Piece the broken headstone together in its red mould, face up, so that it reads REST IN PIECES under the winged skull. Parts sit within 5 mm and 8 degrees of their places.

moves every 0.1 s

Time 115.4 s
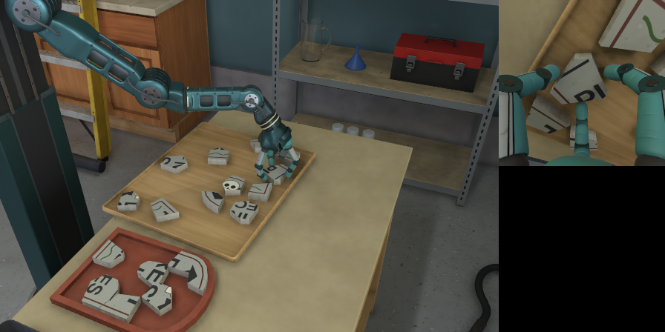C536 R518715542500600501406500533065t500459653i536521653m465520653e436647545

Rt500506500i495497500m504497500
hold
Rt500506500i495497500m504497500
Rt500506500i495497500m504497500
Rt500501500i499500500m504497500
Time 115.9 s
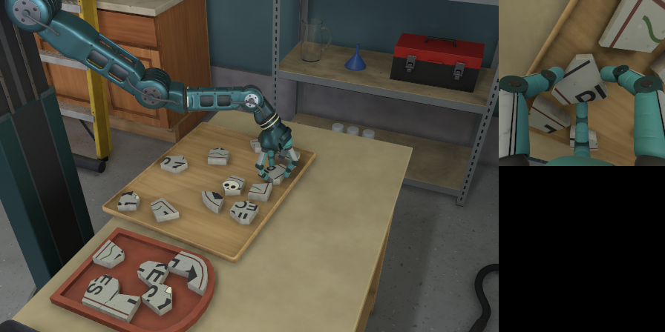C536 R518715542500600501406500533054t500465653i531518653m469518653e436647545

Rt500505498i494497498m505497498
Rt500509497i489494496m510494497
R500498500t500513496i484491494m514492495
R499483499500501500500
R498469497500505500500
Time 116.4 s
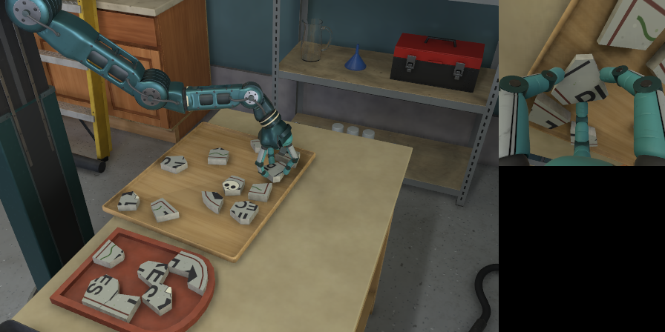C536 R518710542500600501406500534052t500466653i530517652m470517652e436648545

R491467487500520500500i486492495
R483474476500537501500
R479483470500547501500
R478490469500550501500
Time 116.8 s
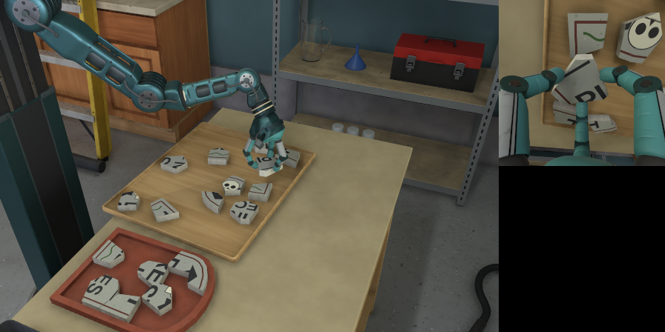C536 R511701532500600501436499577052t500466653i530517652m470517652e434650544

R478496469500551501500
R478498469499551501500
R476500469499551501500
R476500470499551501500
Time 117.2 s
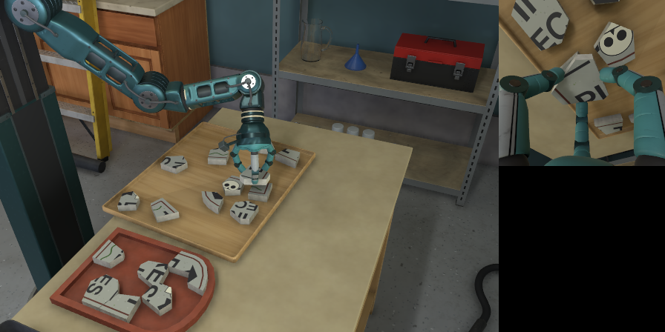C536 R502700520501600501504499600052t500466653i530517652m470517652e436648541

R477500470500551500500
R481498468500550498500
R496495460500547490500
R512491451499544481500
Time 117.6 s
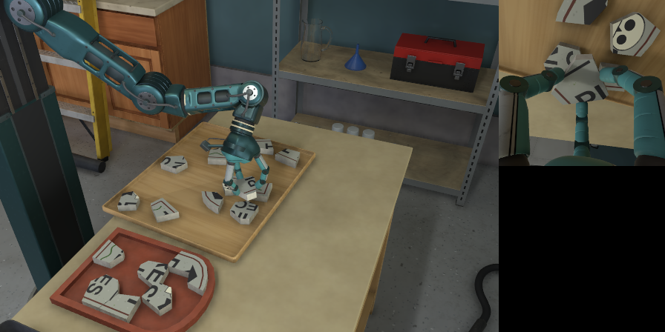C536 R498699505511599498568494573052t500466653i530517652m470517652e438644532

R517490448500543476500
R514491451502544476500
R510491456505544476500
R506492460508544477500
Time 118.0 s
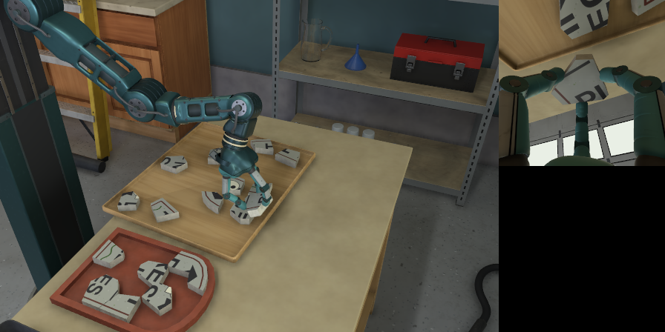C536 R504695485540591486591463520052t500466653i530517652m470517652e436643521

R500495466511545480500
R496496471513545482500
R491498476516545484500
R486499480518545486500
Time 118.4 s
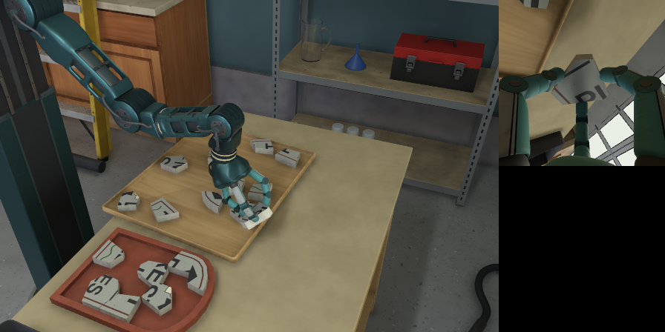C536 R502694473548584474570445455052t500466653i530517652m470517652e430645512

R481499484520545490500
R476501487522544492500
R470502489524543495500
R462504491525544498500
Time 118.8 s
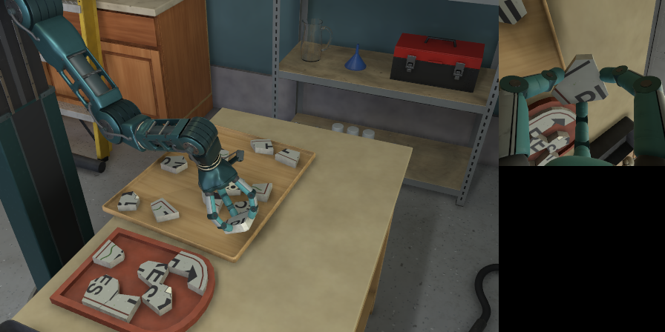C536 R491694467539588473520463409052t500466653i530517652m470517652e422650507

R454505493525544501500
R447507494525544503500
R440507495523543505500
R436507496520543508500
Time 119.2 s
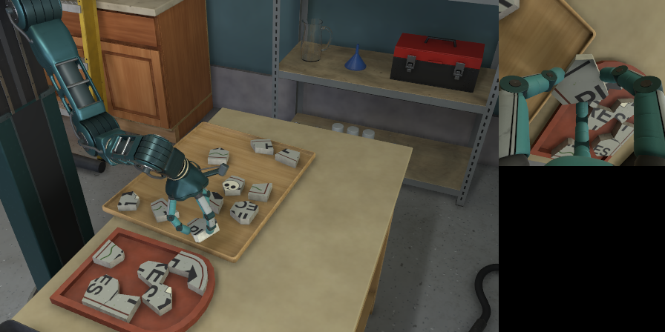C536 R467697465521597486460495408052t500466653i530517652m470517652e408658504

R433508499517542510500
R435508501515541511500
R443508500511541510500
R454508496507542508500
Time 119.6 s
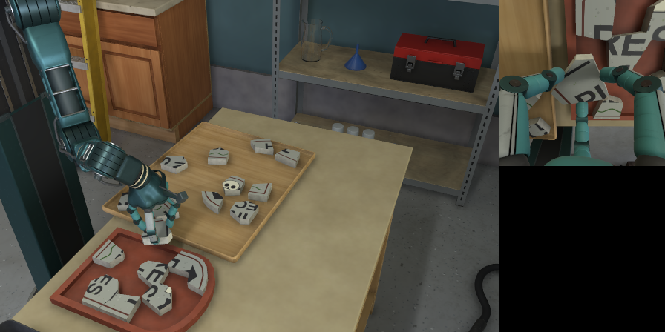C536 R441701465502600499415501447052t500466653i530517652m470517652e394665509

R467509492504540504500
R477510491501535501500
R486512492500526501500
R492514495500516501500
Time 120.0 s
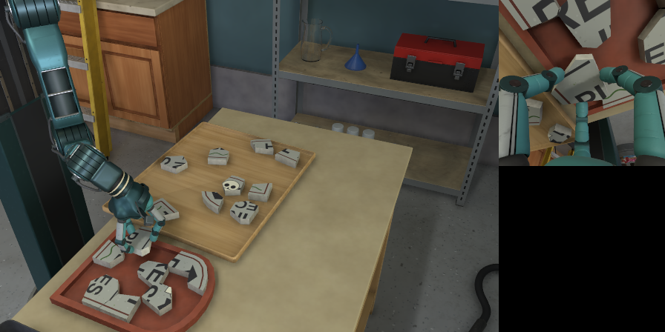C536 R432705462500600501401500490052t500466653i530517652m470517652e387669515

R496510498500508500500
R498504499
R500500500499500500500
hold
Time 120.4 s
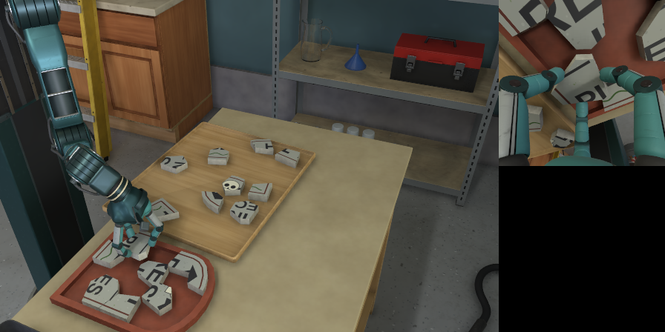C536 R432707461500600500400500494052t500466653i530517652m470517652e386670516

hold
R501501499500501500500
R502503498501502500500
R502504498i487491496m514491495
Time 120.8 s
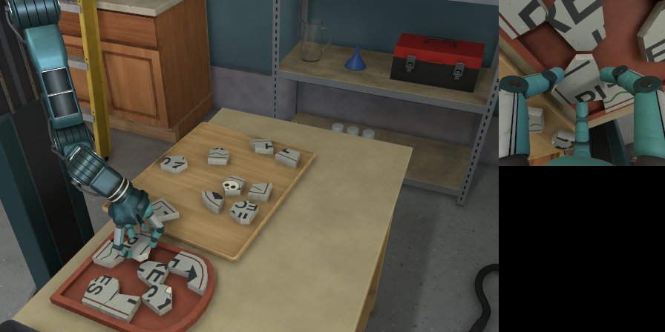C536 R432708461500600501400500496052t500466653i530517652m470517652e386670516

R501505499i487491496m514491495
R500506500i487491496m513491495
R499508501i487491495m513491495
R499510501i487491495m513491495
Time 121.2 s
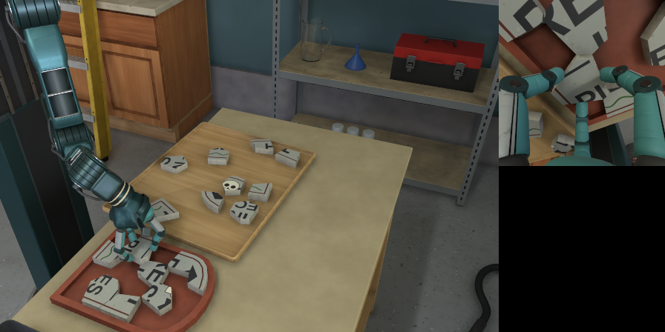C536 R432711461500600501400500496052t500466653i530517652m470517652e386670516

R499511501i487491495m513491495
R499508501i487491495m513491495
R500505500i487491495m513491495
R500503500i487491495m513491495
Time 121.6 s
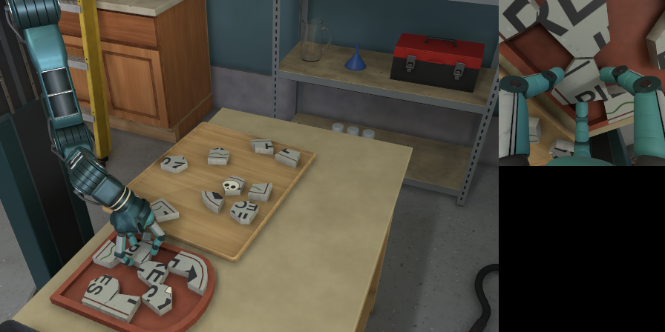C536 R432715461500600501400500496052t500466653i530517652m470517652e385671518

Ri487491495m513491495
Ri487491496m513491495
Ri487491496m513491495
Rt500509497i490493497m510493496
R500500500t500503499i497498499m503498499
Rt500499500i501500500m499500500
R500499500t500499500
R500496501t500498500i501501500m499501500
R499482503500499500500t500498500i502501500m498501500
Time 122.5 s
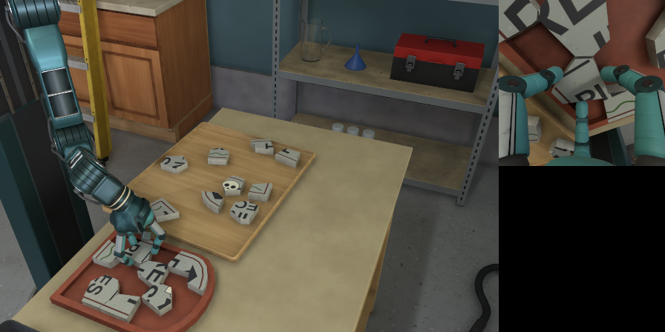C536 R432713462500600501400500496056t500463653i531518653m469518652e385671518

R497469509500498500500t500495500i505503500m495503500
R491467527499494500500i504502500m496502500
R485474547499490501500
R480485561500486501500
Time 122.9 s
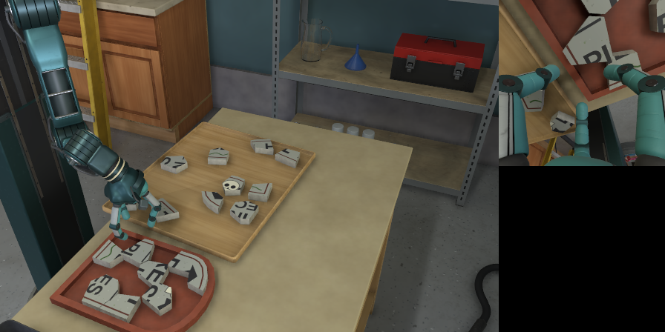C536 R427701475500600499401500485065t500459653i535520653m465520652e383672523

R479494566500484500500
R478500567501482500500
R479503563501482501500
R481508555501482501500
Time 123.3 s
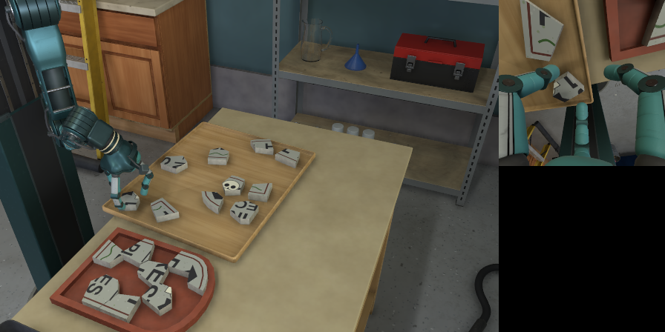C536 R419701501500600499408499461065t500459653i535520653m465520652e374676542

R484512546501484500500
R490516531501488500500
R496516516501492500500
R499511505
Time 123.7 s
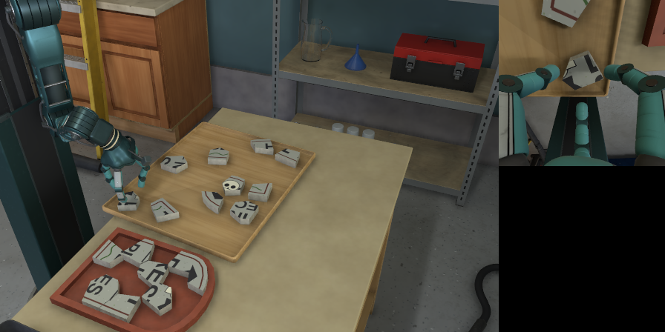C536 R415707513500600499415500447065t500459653i535520653m465520652e366675553

hold
R500501500
hold
R500501501t500501500i499500500
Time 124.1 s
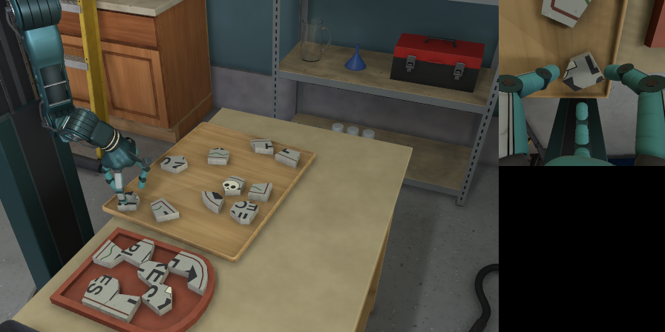C536 R415707513500600500415500447065t500459653i535520653m465520652e365675554

R500506500t500505499i495497499m505497499
R500512500t500502500i499499500m501499500
R500514500
R500513500
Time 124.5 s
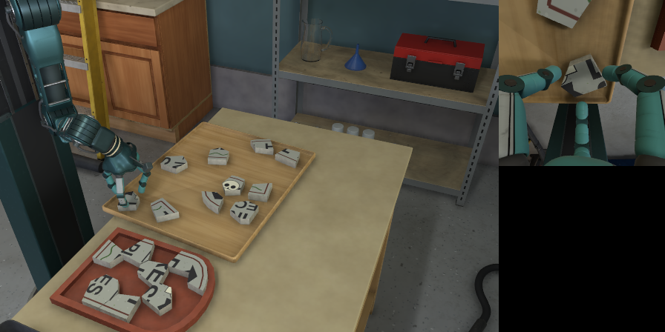C536 R415712513500600500415500447061t500461653i534519653m466519652e364674555

R500510500
R500508500
hold
R500502500
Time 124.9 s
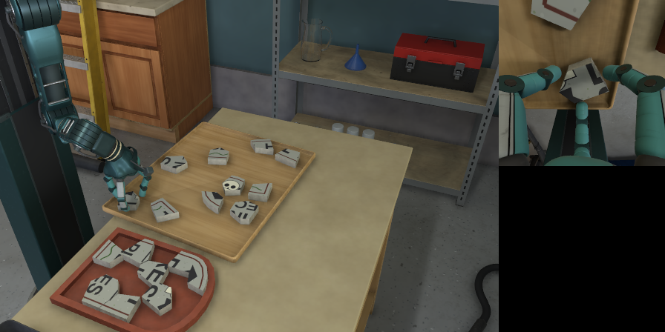C536 R415715513500600500415500447062t500461653i534520653m466520652e364674556

hold
hold
Rt500503500i497498500m502499500
Rt500506500i495497500m504498500
hold
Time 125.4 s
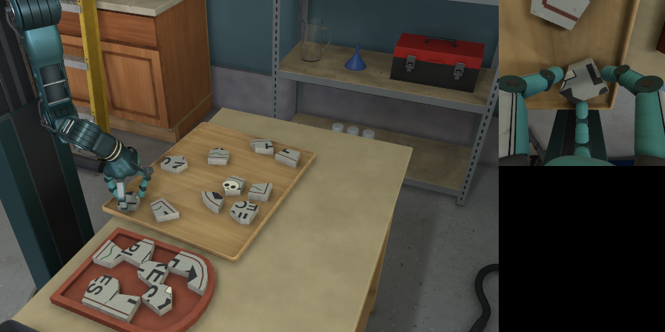C536 R415715513500600500415500447055t500465653i531518653m468518652e364674556

Rt500506500i495497500m504498500
Rt500506500i495497500m504498500
Rt500501500i499500500m504498500
Rt500504498i496498498m503498499
Rt500508497i490494496m508495497
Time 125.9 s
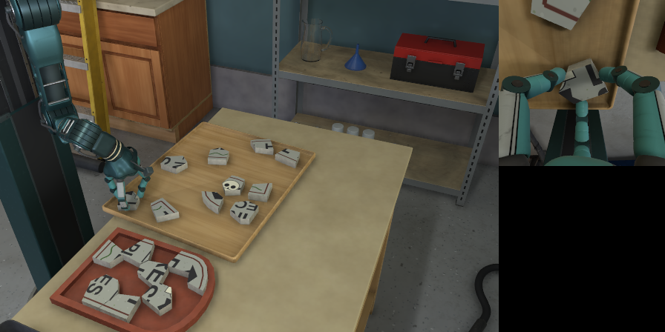C536 R415715513500600500415500447050t500467653i529517653m471517653e364674556

Rt500512496i485491494m513492495
Rt500512496m514492495
R500497500
R500482500500498500500
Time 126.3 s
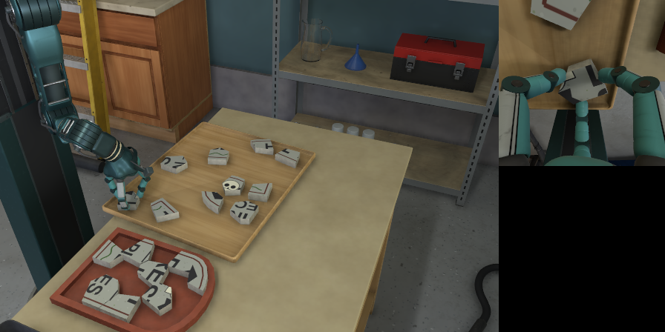C536 R415715513500600500415500447048t500468652i528516652m472516652e364674556

R503468498499496499500
R519466485496492493500
R537473471494488487500
R549480461491483485500
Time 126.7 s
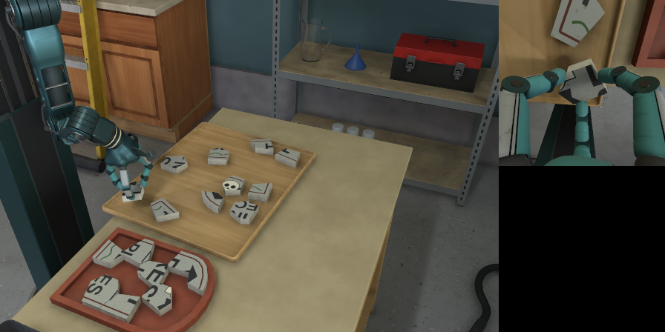C536 R423702507510599495422505438048t500468652i528516652m472516652e370675547

R553484459490480486500
R554487458487477487500
R553489458484475488500
R550491456479474490500
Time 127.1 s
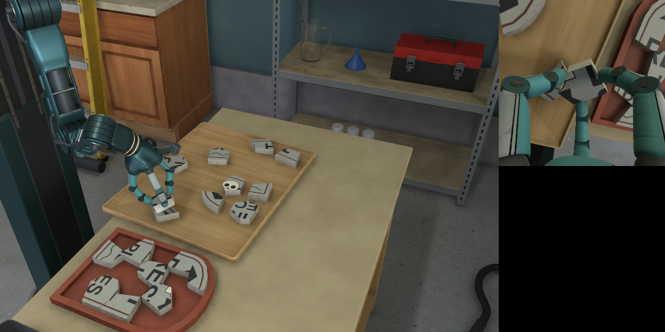C536 R446697489531594484447503415048t500468652i528516652m472516652e383674530

R548491453474473493500
R542492450468471497500
R534493449463469502500
R522494451461468507500
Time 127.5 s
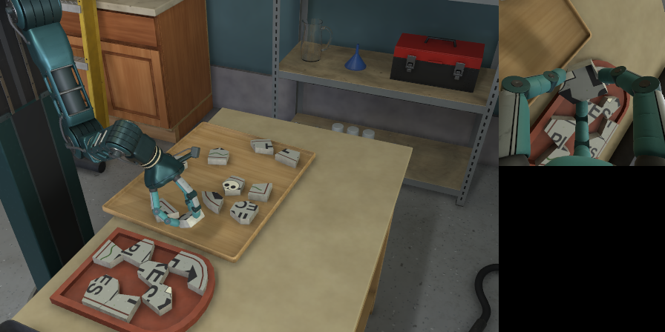C536 R464693468547580463485465407048t500468652i528516652m472516652e395669518

R512495455462468512500
R503497461465468517500
R497498466467468522500
R491500472471467527500
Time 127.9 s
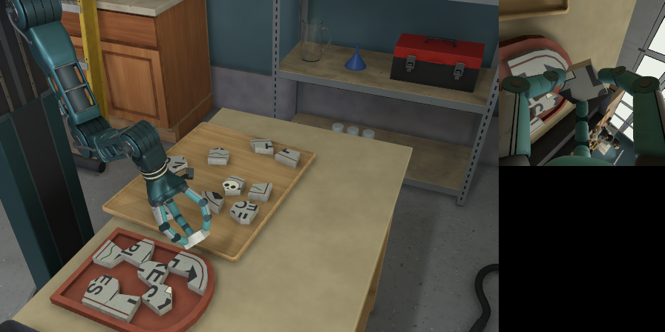C536 R467691450552568449536428441048t500468652i528516652m472516652e402665513

R487501478476466530500
R483503484481466533500
R481504490486466536500
R480506498493466537500
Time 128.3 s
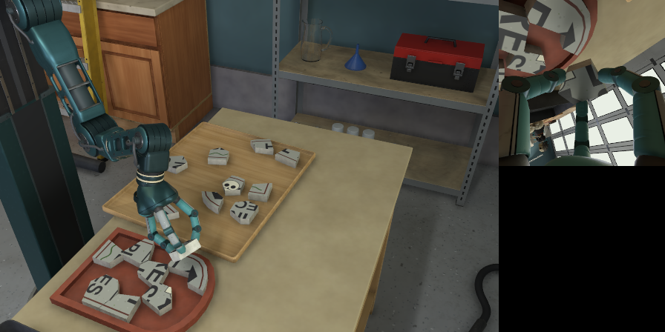C536 R461692443544577454584446491048t500468652i528516652m472516652e406662511

R480507505499465537500
R479510514506464536500
R480511522512464534500
R480513528518463529500i487491495
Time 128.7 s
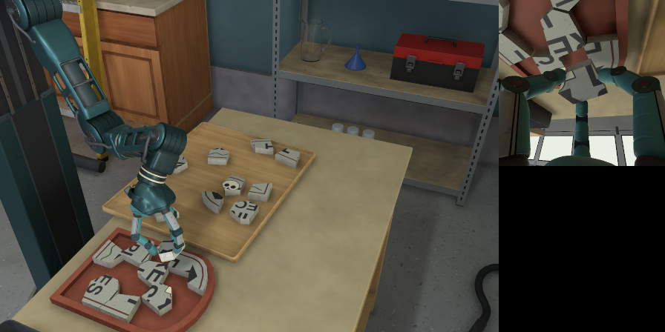C536 R452697449518596477592492538048t500468652i528516652m472516652e410660510

R482513527520462524500i487491495
R494509508513457515500i487491495
R507504487505452506500i487491495
R514503475501450501500i487491495
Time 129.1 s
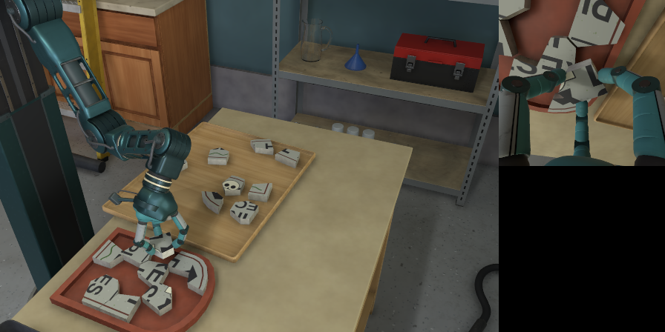C536 R449701453500600500554500584048t500468652i528516652m472516652e411659510

R515504473500451500500i487491495
R513506475499457499500i487491495
R511507479499464499500i487491495
R508512485500473499500i487490495
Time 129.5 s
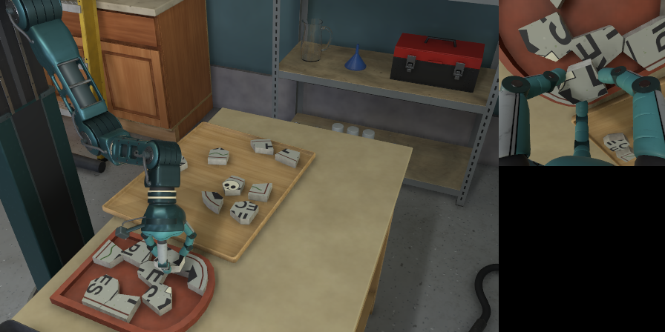C536 R454703443499600500495500600048t500468652i528516652m472516652e409659507

R506514490500482499500i487490495
R503510496i487490495
R501503499499497499500i487490495
Ri487490495
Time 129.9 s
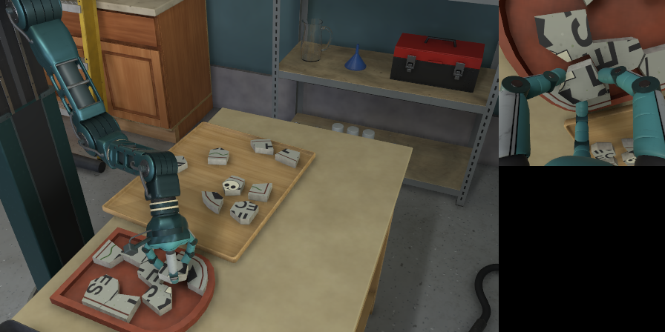C536 R456707441499600500478500598047t500468652i528516652m472516652e408658506

Ri487490495
R500500500i487490495
R500502499500499499500i487490495
R500504499500498499500i487490495
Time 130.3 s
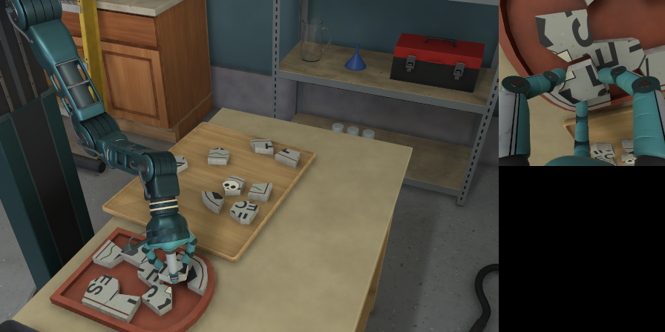C536 R456707441500600500477500597047t500468652i528516652m472516652e408659506

R499505499i487490495
R500506500i487490495
R500507500i487490495
R500507501i487490495
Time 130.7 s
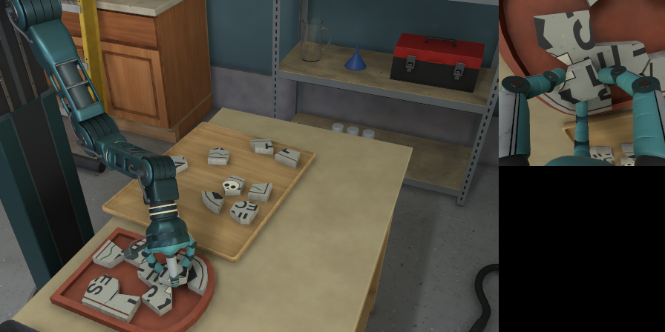C536 R456710440500600500476500597047t500468652i528516652m472516652e407659506

R500506501i488490495
R500504501i488490495
R500502500i488490495
Ri488490495m513492495
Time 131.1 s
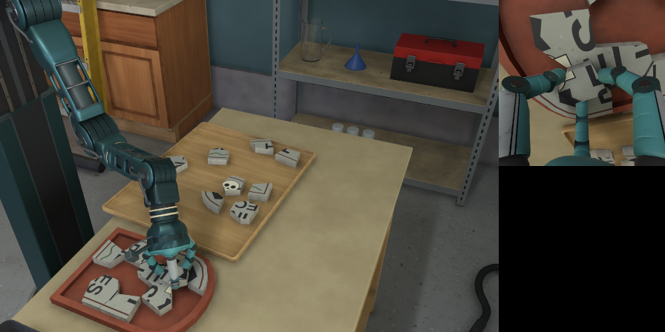C536 R456712441500600500476500597047t500468652i528516652m472516652e407659506

Ri488490495m513492495
Ri488490495m513492495
Rt500509497i491492497m510494496
Rt500503499i497497499m503498499
Rt500499500i501500500m499500500
Rt500499500i501501500m499501500
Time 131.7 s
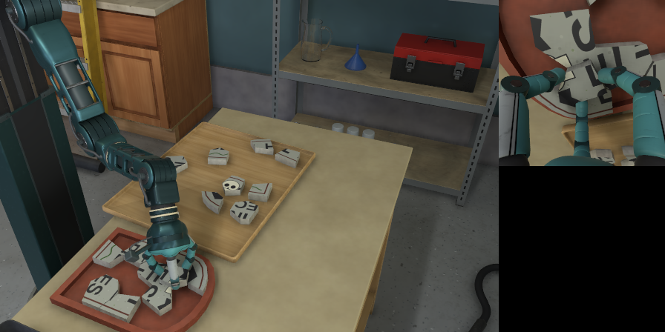C536 R456712440500600500476500597049t500467653i528516652m471517652e407659506

Rt500499500i502501500m498501500
Rt500498500i503502500m498501500
Rt500497499i504503500m496502500
Rt500497500i505503501m496503501
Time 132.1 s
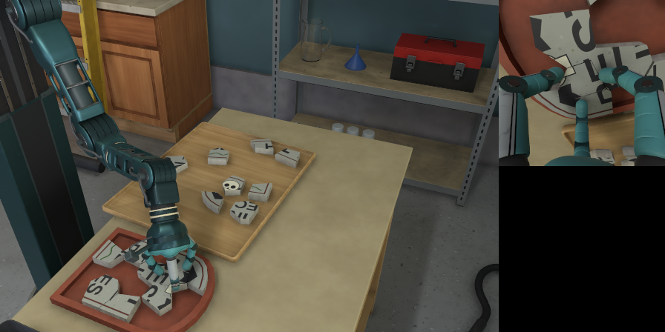C536 R456712440500600500476500597053t500464652i530517651m470517652e407659506

Rm496503501
Ri504502501
Rm497502500
Rm497502500
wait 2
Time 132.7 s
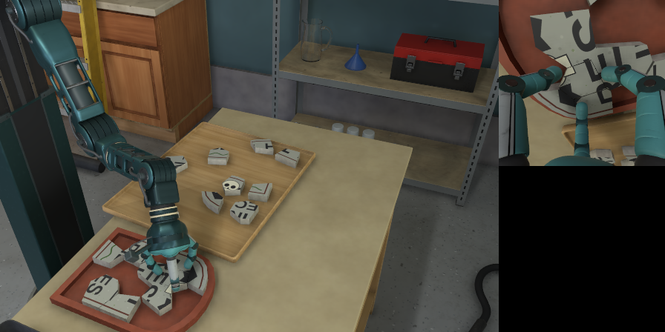C536 R456712440500600500476500597060t500462653i532519652m466520652e407659506

R499488505500499500500t500498500i505503501m497502501
R497475513i506503501
R493471529500497500500i502501500m500500501
R488477544501496500500i499499500m502499500
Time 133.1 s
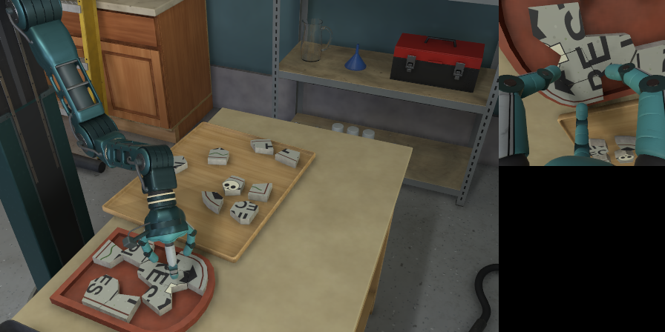C536 R454704446501600499474501597066t500460653i537521653m463521653e405662510

R486486556501494500500
R485494561501493501500i498499500
R485499563501492501500
R484500562501491501500
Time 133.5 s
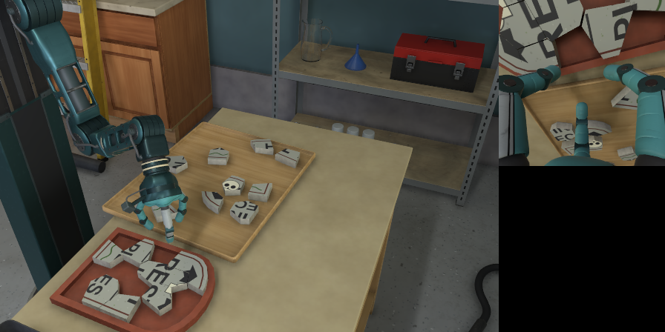C536 R449700470501600500465500594064t500460653i535520653m465520653e396670525

R484502560501490500500
R486504557501490500500
R488509550501491500500
R490513540501492501500
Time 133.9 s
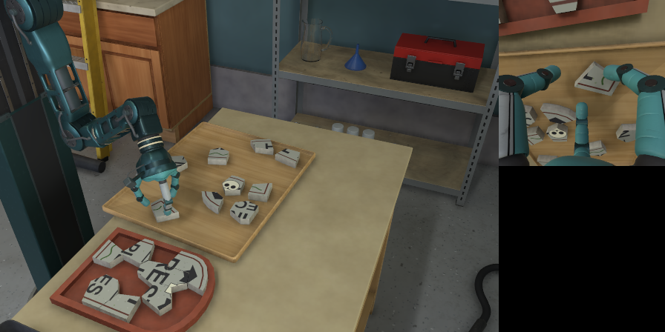C536 R442702494501600500452501588064t500460653i535520653m465520653e383675538

R494516526501494501500
R497515514500496500500
R499510506
hold
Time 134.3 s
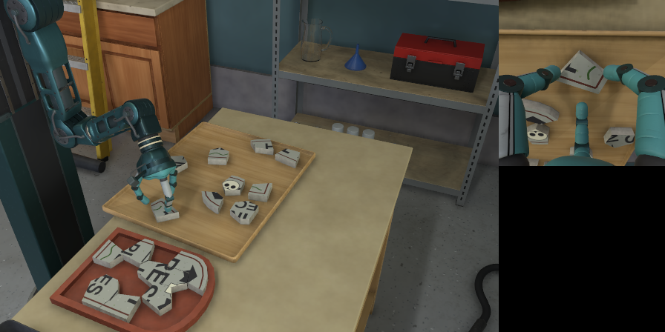C536 R441707502500600500447500585063t500460653i535520653m465520653e376675542

hold
hold
R500506500
R500512500
R499515500
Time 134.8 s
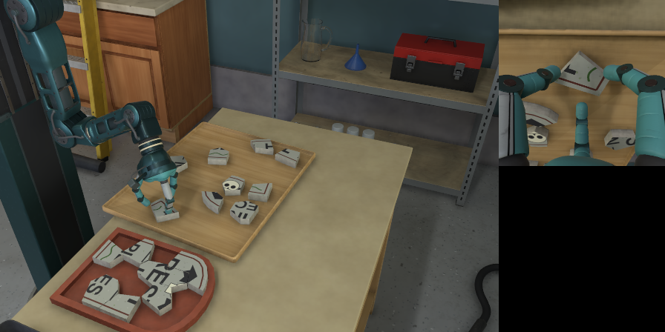C536 R441710502500600500447500585063t500460653i535520653m465520653e375676542

R499513500501500500500
R500511500
R500508500
R500504500
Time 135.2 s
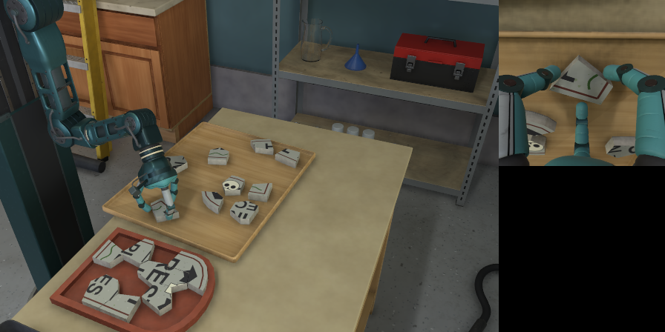C536 R441714502500600501447499585063t500460653i535520653m465520653e374676543

R500501500
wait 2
Rt500505500i495497500m505497500
hold
Rt500505500i495497500m505497500
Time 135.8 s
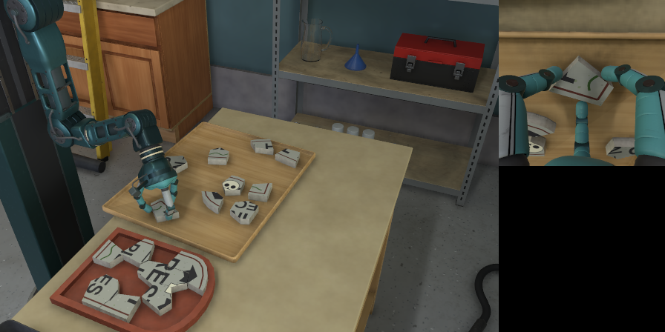C536 R441715502500600501447499585056t500464653i532518653m468518653e374676543

Rt500506500i495497500m505497500
Rt500501500i498499500m505497500
Rt500503499i496498499m504498499
Rt500507497i490494496m509495496
Rt500512496i485491494m514492494
R500491500500501500500m515492494
